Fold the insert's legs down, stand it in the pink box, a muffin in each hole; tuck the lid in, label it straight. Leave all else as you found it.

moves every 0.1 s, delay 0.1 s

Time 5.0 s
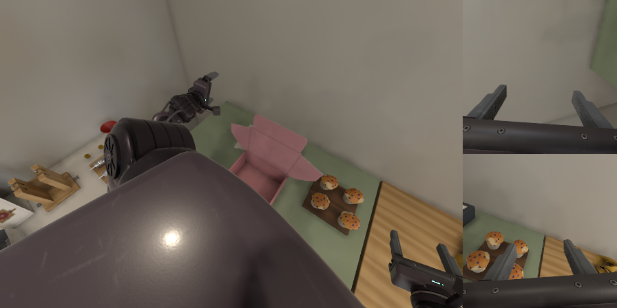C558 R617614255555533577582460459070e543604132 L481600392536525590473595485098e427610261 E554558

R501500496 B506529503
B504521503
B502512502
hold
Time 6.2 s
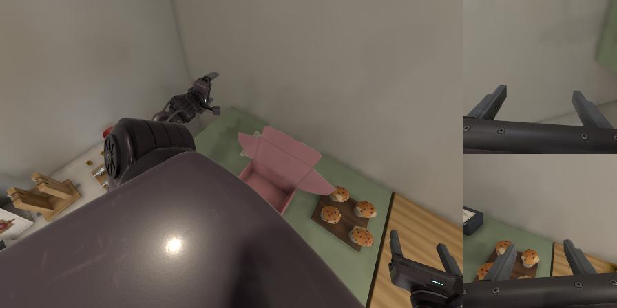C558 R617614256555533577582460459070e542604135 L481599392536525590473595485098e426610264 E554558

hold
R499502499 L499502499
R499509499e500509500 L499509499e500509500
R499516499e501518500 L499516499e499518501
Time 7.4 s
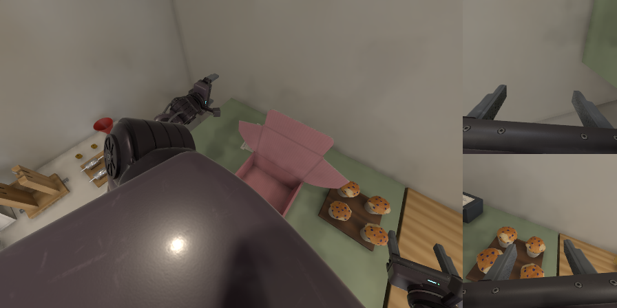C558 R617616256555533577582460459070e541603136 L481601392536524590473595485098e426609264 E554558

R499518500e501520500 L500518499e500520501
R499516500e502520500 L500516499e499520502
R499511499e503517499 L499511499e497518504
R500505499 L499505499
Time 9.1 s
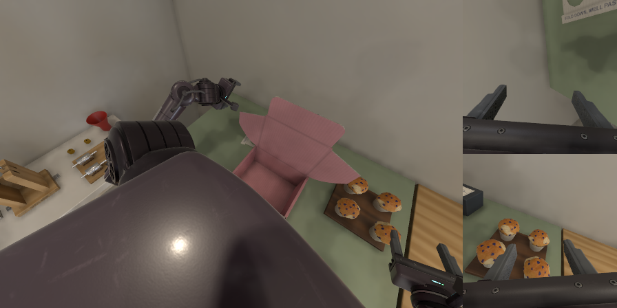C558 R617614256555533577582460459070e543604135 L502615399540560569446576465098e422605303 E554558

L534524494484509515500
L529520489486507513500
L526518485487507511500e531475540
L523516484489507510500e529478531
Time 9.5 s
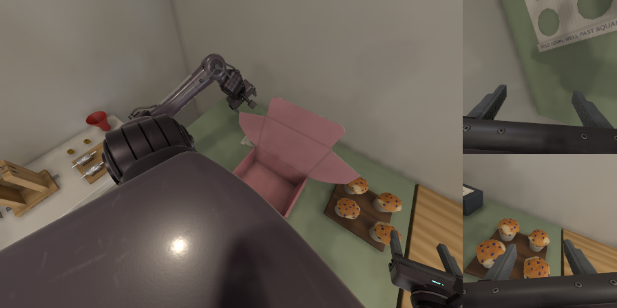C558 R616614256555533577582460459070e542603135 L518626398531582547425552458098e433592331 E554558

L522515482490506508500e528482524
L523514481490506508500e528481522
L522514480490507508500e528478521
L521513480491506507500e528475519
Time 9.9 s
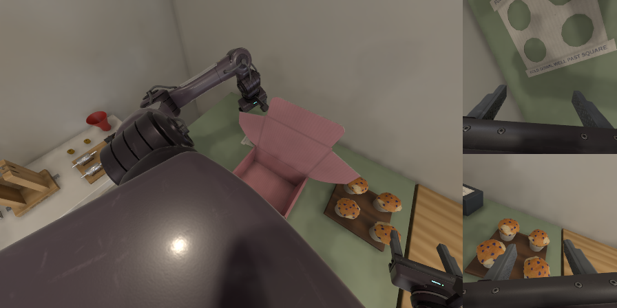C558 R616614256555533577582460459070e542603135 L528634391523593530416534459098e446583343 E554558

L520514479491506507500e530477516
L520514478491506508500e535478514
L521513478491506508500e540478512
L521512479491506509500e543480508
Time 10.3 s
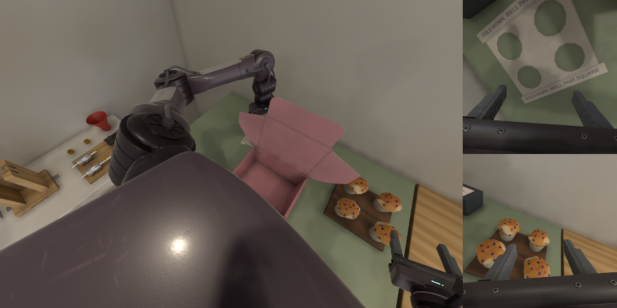C558 R616614256555533577582460459070e542603135 L538641381512598513408516463098e462570352 E554558

L518511481491505508500e542485504
L515510484492504507500e538487501
L509506489495503505500e526491499
hold
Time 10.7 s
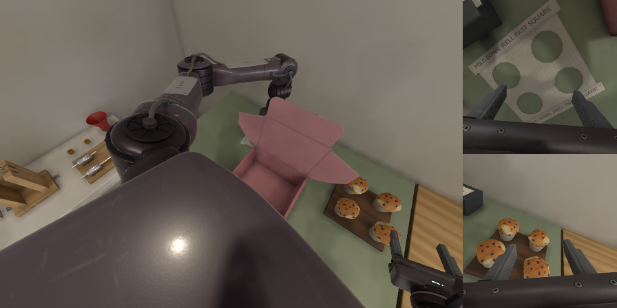C558 R616614255555533577582460459070e541603135 L546646374501600500405501469098e477564353 E554558

hold
hold
L500501500
L500508501e504501499
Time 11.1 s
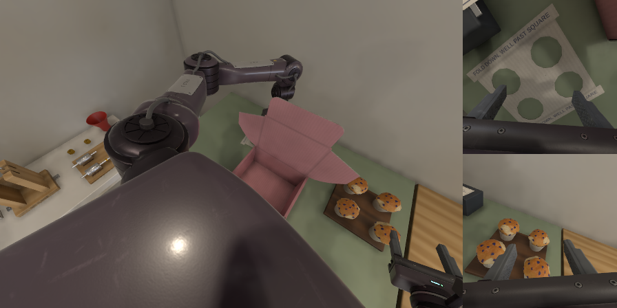C558 R616614255555533577582460459070e541603135 L546646374500600499405500469098e478564353 E554558

L499517503500499500500e505500499
L498526505500498500500e509500499
L498531506501498500500e511504498
L498527504501498500500
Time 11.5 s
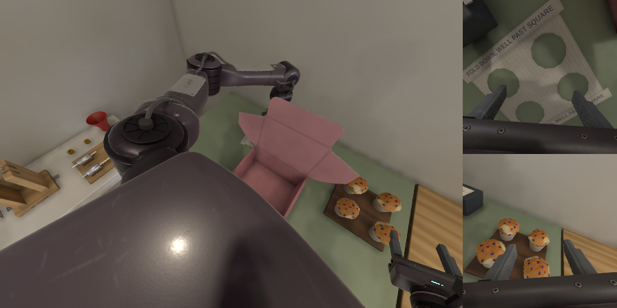C558 R616614256555533577582460459070e541603135 L546654376500600499405500468098e479564353 E554558

L499519501
L500513499
L499509498
L499504499
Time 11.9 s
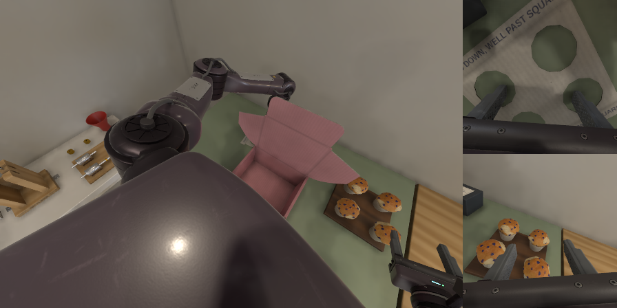C558 R616614255555533577582460459070e541603135 L546663377500600500406500466098e482567351 E554558

hold
L499504499
hold
hold
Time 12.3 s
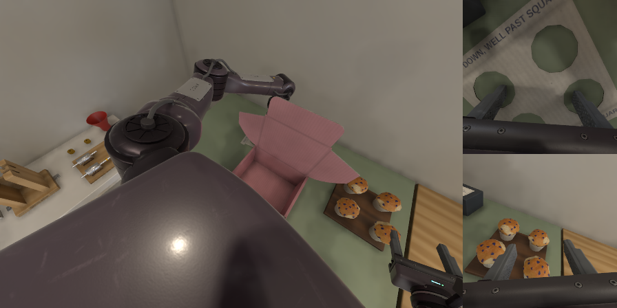C558 R616614256555533577582460459070e542603135 L546663377500600500406500466098e483567352 E554558

L498503499
L498502499500500500460
L498501499500500500460
L498501499500500500460
hold
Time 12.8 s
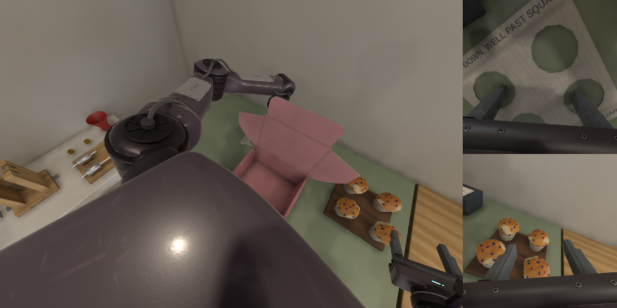C558 R616614256555533577582460459070e541603135 L546663377500600500406500466098e482567352 E554558

L498501498500500500460
L498501499500500500460
L499501499500500500490
L499501499500500500490
L499500499500500500490
L499492499
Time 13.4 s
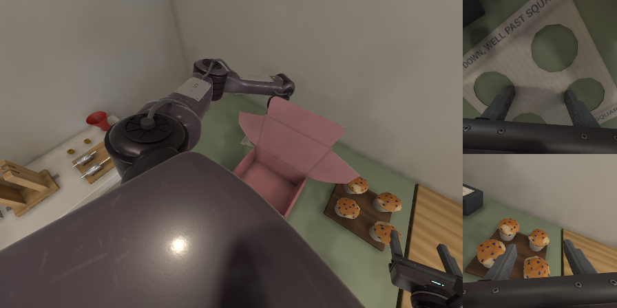C558 R616614256555533577582460459070e541603135 L546663377500600500406500466075e482567352 E554558

L499482499
L497474500500498500500
L492473502500495500500
L481474507500486500500e483486504
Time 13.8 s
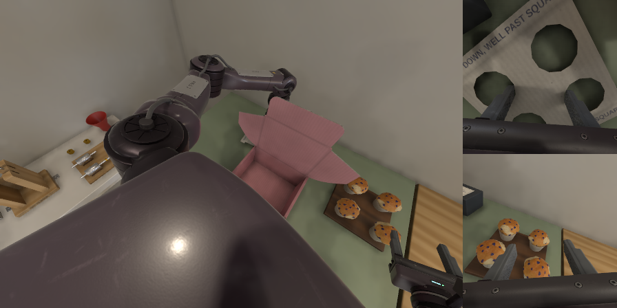C558 R616614255555533577582460459070e541603135 L545656377500600500407500464075e478563353 E554558

L471477512500477500500e476483504
L464478515500472500500e472481503
L460479517499470500500e472480502
L459479517499469500500e472479500
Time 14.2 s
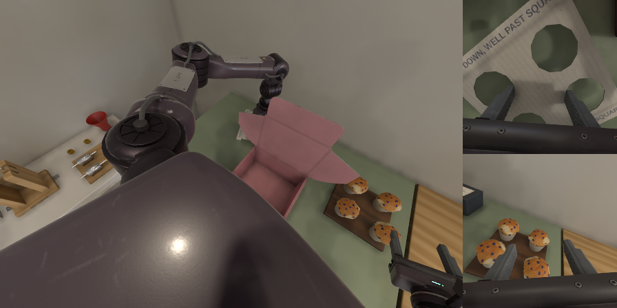C558 R616614255555533577582460459070e541603135 L532646383500600500425500434075e465555354 E554558

Re503500501 L460479516500468500500e474481498
L461479516500468501500e474483497
L460480516500469501500e476489495
L461480516500469500500e476492494
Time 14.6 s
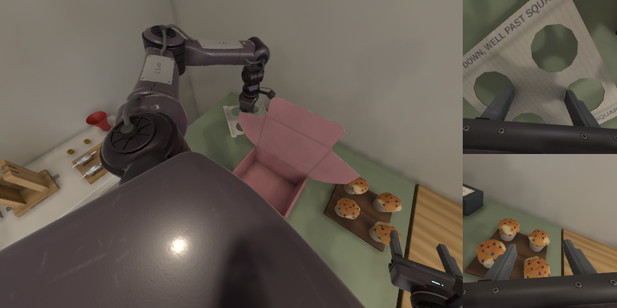C558 R616614256555533577582460459070e542603134 L516638390500600500460500409075e456549353 E554558

L463481515500471500500e478495494
L471484512500478500500
L480490507500485501500
L490494503500492501500
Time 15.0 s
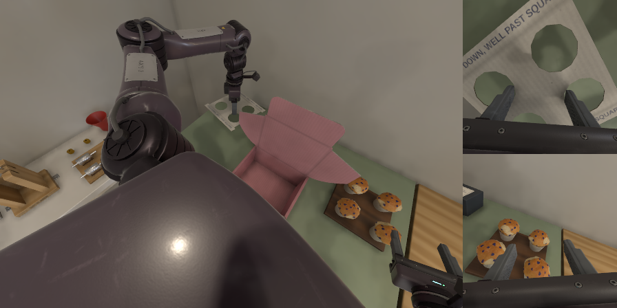C558 R616614256555533577582460459070e542603134 L501630396501600500500500400075e446546350 E554558

hold
hold
hold
hold
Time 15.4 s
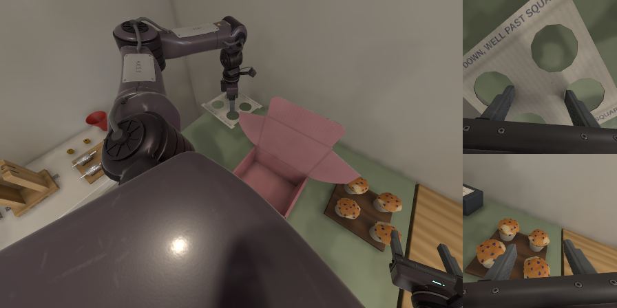C558 R616614256555533577582460459070e542603134 L499629398500600499507499400075e445546350 E554558

hold
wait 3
L500498498 B497501505
B490503518
B480505535
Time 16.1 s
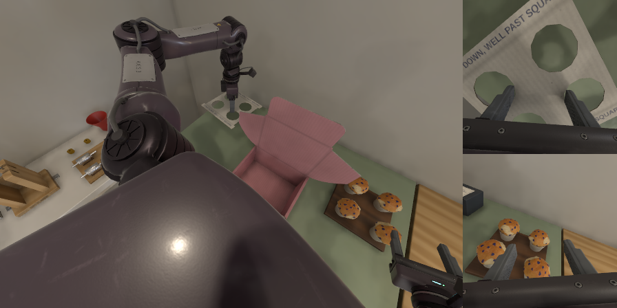C558 R616614255555533577582460459070e542603134 L498629397500600499507499400075e444546350 E554558

L496499498 B471506550
B466508559
B464508561
B467508556
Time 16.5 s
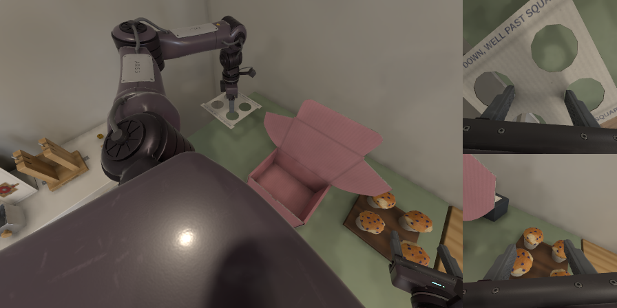C558 R615614255554533577582460459070e541603134 L498628397500600500507500400075e443547349 E554558

B474506546
B483504530
B493501512
hold
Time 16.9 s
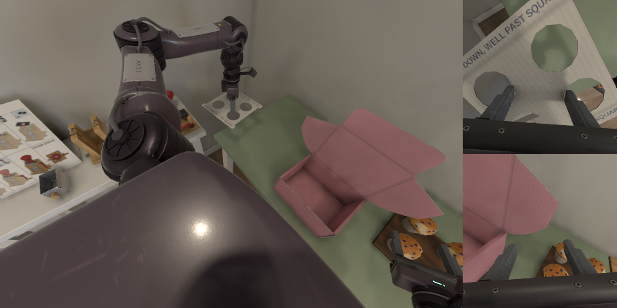C558 R617613256555533577582460459070e544603135 L500629397501600499507499400075e447547350 E554558

hold
hold
hold
hold
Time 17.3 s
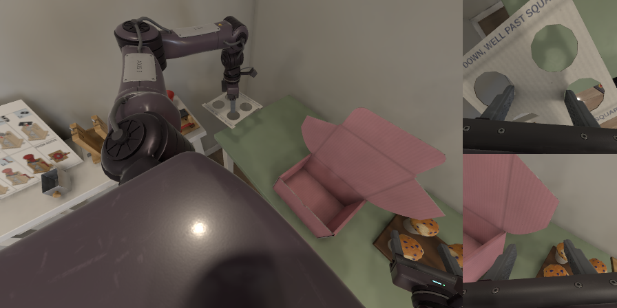C558 R616614256554533577582460459070e541603134 L499629397500600499507499400075e444546350 E554558

hold
hold
hold
hold
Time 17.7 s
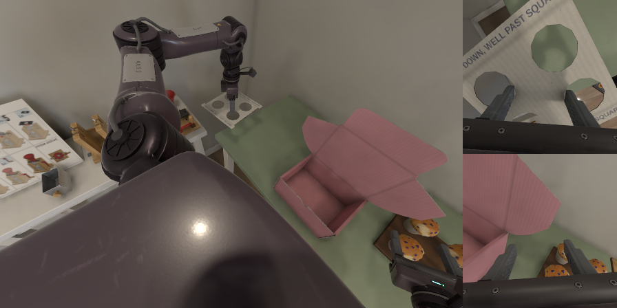C558 R616614256555533577582460459070e542603135 L499629398500600499507499400075e445547350 E554558

R494496498500499506460 L505494489499500499500
R487491498499498513460 L511489478498500498500e497495498
R481486497499497520460 L517484468497501497500e495490497
R478484496499496525500 L521481461496501496500e496488497
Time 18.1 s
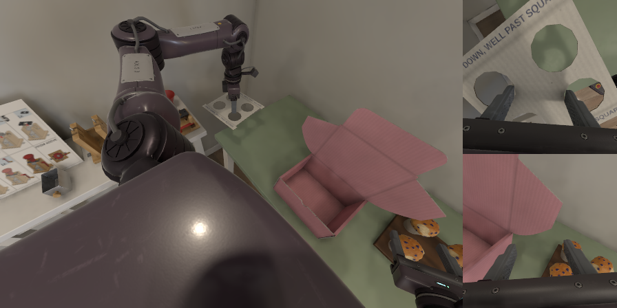C558 R614612255550538578586468461070e546601133 L501627393502600498507498400075e444546349 E554558

R476483495498495528460 L523480457496500497500e496487497
R474482495497495529473 L523479456496500497500e499489498
R472481495497495530500 L523478455496500496500e499490498
R470479495497495531500 L522478454495501496500e501492499
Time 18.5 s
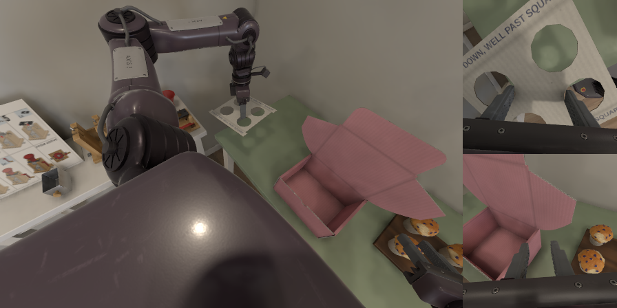C558 R603605255526556579594504467026e565591132 L511618376507600493506493400075e441541349 E554558

R469477495497495532500 L522478454495501496500e503493500
R469476495497495532500 L523477454495500496500e505493501
R470476495498494531500 L524477454496500496500e507490501
R470476495498494531500 L524479454496500496500e510489501
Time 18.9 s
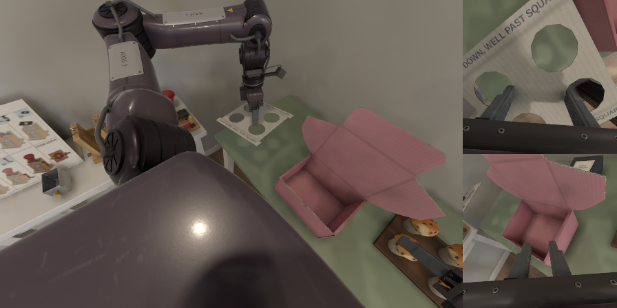C558 R590595253492564577585545471026e578580134 L521609356513598487505486401075e442538348 E554558

R470474495498495532500 L525479453496500496500e513487501
R470473495498495532500 L527480454496500496500e515486502
R471474495499495531500 L528481454496500497500e521483502
R472474496499495529500 L528483454496500497500e524482501
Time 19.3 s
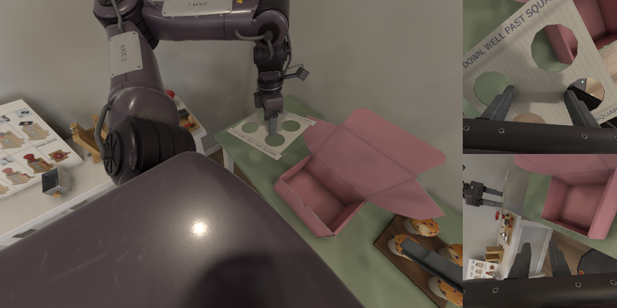C558 R577584251458554573556578474026e582577136 L533600336518597482505481402075e446532349 E554558

R477478496499495524500 L529485455
R484484497499497517500 L529486455498500498500
R491491498499498510500 L529486454498500498500
L529487454498500497500e535483496
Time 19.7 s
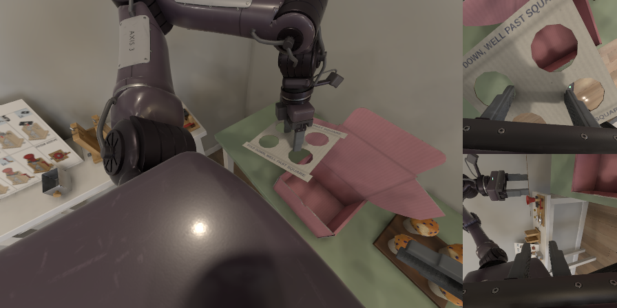C558 R568575250437536569526593475026e582582139 L545593316520596478504477403075e458524349 E554558

R498499499 L529488454498500497500e537483493
R498500499 L528488455498500498500e538485492
L523489463498500498500e533489492
L516492473e524493493
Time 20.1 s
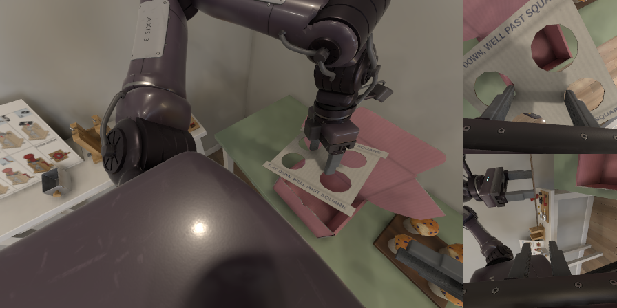C558 R567574250435535568524594475026e583583140 L558588297523595477504475403075e474517346 E554558

L508495485e514496496
L502498495e505499499
hold
L498500501499500500500
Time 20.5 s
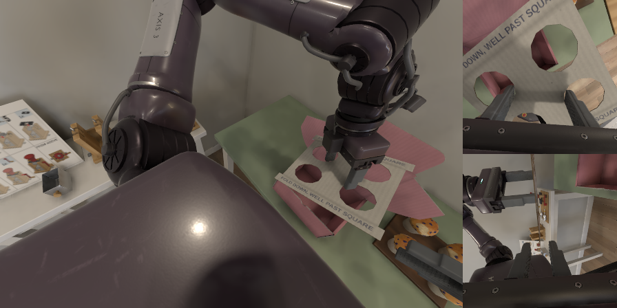C558 R567575250435535568524594475026e582583140 L563586289524594475504474404075e480514344 E554558

hold
hold
hold
hold
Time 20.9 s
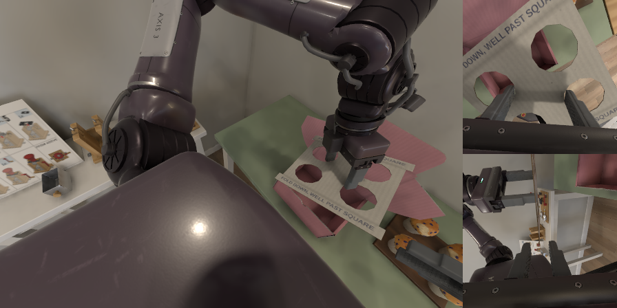C558 R567575250435535568524594475026e582583140 L563586289524594475504473404075e480515344 E554558

R498500500 L497500502
hold
hold
hold
hold
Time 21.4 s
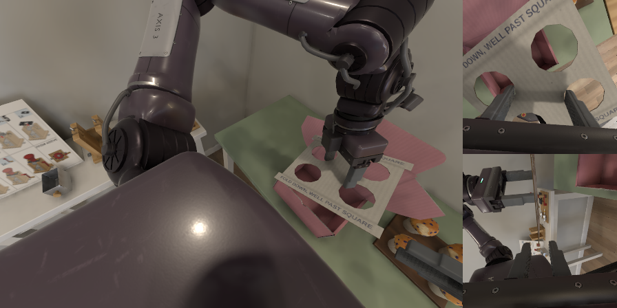C558 R567575250435535568524594475026e582583140 L562586289524594475504473404075e480515344 E554558

E496500
E479500
E450500
E416499
E386499
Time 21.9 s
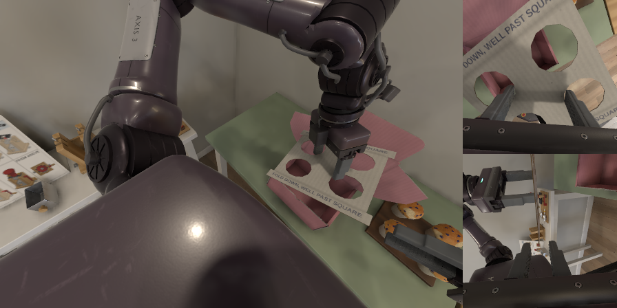C558 R564575258427535559527594478026e593583151 L555586297527594478516473405075e466515341 E547558

E367499
R498499499 E361499
L499499499 E368499
E389500
